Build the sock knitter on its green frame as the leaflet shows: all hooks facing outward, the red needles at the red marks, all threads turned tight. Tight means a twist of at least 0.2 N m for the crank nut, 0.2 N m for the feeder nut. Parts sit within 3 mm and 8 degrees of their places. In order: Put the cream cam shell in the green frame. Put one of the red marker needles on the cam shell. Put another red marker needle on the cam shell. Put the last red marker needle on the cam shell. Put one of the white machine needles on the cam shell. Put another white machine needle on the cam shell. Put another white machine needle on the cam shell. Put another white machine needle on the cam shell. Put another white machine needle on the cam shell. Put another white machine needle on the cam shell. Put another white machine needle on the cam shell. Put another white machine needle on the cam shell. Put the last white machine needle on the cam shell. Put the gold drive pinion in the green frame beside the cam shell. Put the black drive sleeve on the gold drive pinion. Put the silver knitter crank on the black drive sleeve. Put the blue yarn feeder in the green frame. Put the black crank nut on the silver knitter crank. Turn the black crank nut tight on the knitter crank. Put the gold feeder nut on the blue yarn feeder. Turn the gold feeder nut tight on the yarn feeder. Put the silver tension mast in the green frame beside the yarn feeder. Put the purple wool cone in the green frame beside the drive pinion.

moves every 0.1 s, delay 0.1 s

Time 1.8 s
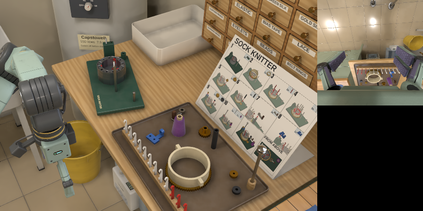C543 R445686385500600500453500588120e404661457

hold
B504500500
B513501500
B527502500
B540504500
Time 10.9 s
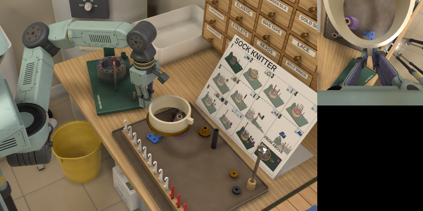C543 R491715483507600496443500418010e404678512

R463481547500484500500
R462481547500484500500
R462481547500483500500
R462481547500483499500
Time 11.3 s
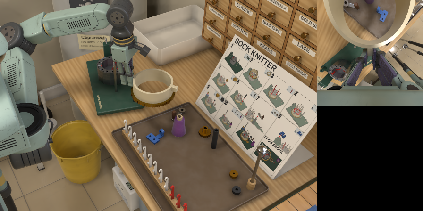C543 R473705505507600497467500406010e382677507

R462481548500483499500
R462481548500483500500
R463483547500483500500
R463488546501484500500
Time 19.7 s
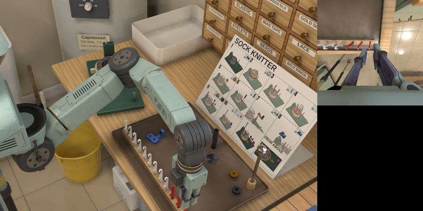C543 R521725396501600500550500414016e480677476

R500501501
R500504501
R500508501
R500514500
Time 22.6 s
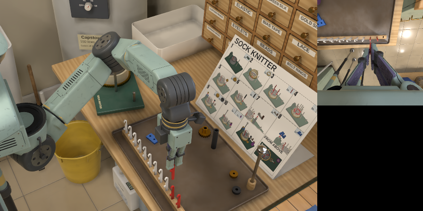C543 R508703417501600500547499412003e463671490

R466499553500502501500e457515539
R466501553500502501500e446506535
R466501554501503501500e438500530
R467501555501503501500e435501525
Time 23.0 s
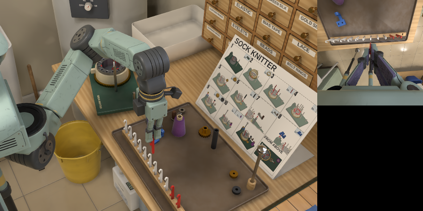C543 R494703440501600500543499410003e440675505

R469501554501503501500e434501519
R468502556500503501500e429499512
R470502555500503501500e434503507
R471501556501503501500e437503501
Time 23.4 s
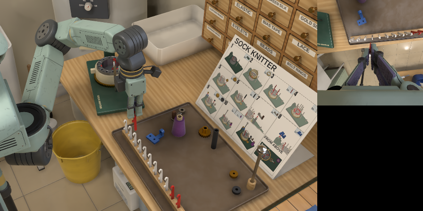C543 R480703463501600500539499408003e411676511

R472501557501503501500e438498494
R473501557e441494488
R475501557501502500500e451498488
R475501558501503500500e458498486
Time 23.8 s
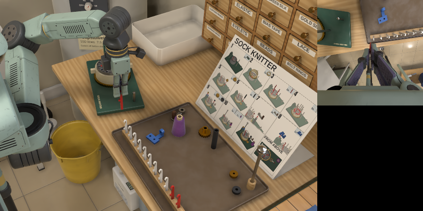C543 R469703487500600500536500407003e387675507

R476502560501503501500e466502489
R477501560501503500500e473498488
R479501559501503500500e480500491
R479501559501503500500e487503495
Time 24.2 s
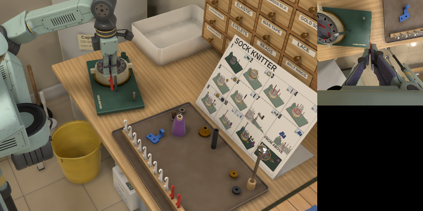C543 R458704512500600500532500405003e375676503

R479502559501503500500e491497494
R479502560501503501500e495496496
R480502559
R481505556502502500500
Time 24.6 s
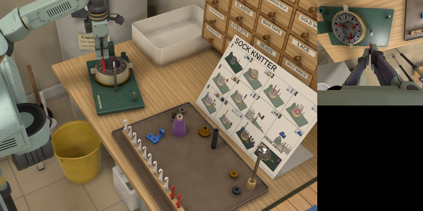C543 R449704537500600499528499404003e373676502

R484511546502502500500
R489515534501502500500
R494517521
R498514511e498501499
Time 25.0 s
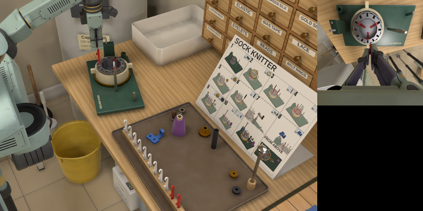C543 R443709552500600500525500403003e374680504

R500508503
R500502500
hold
hold
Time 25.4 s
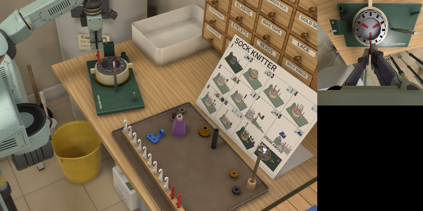C543 R443712553500600501525501403003e373679504

R501502500
R501504500501500500500
R500506500
R499507500501500500500
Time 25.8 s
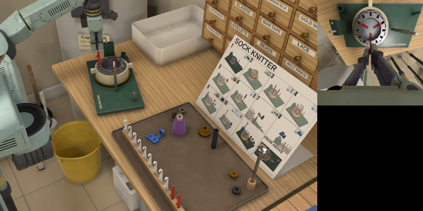C543 R443713553500600501525501403003e373680504

R500506500
R500505500
hold
hold
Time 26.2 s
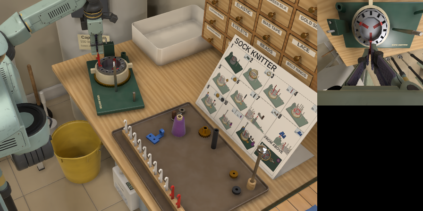C543 R443715553499600502525502403003e372681504

hold
R501506501
R501511501
R501515500
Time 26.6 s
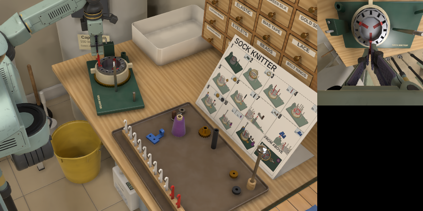C543 R443717553499600502525502403003e372682504

R500516500
R500512500
R500506501
R500503501
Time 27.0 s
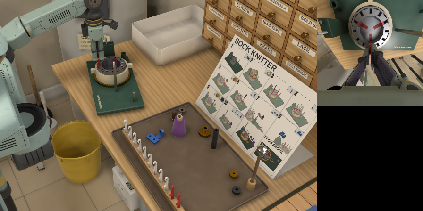C543 R443722553500600502525502403003e371684504

hold
hold
R500500500501500500510
R500500500501500500506
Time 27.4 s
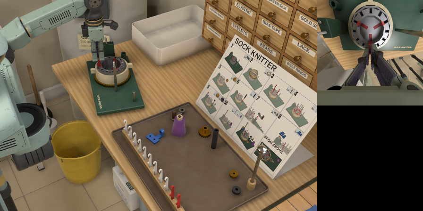C543 R443722553500600501525501403003e371685504

R500500500
hold
hold
hold
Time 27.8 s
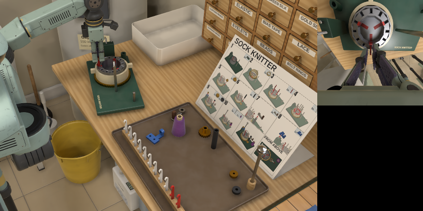C543 R443722553500600502525502403012e370685504

R500492500
R501482498
R504470493500499500500
R507462486
